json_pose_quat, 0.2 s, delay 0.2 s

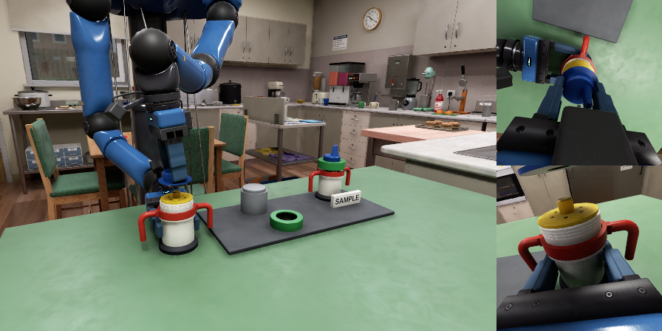R 564 -153 46, 98 -10 -14, -11 -99 0, 65. L 566 -153 165, 0 12 -99, 100 -5 0, 47. Camera 1127 -340 326, -81 52 -25, 54 84 1
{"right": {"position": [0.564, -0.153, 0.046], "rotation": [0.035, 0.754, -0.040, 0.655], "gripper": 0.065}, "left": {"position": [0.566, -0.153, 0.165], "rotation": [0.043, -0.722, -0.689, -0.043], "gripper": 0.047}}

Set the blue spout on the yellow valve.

{"right": {"position": [0.565, -0.153, 0.045], "rotation": [0.037, 0.754, -0.038, 0.655], "gripper": 0.057}, "left": {"position": [0.565, -0.153, 0.134], "rotation": [0.044, -0.722, -0.689, -0.043], "gripper": 0.043}}
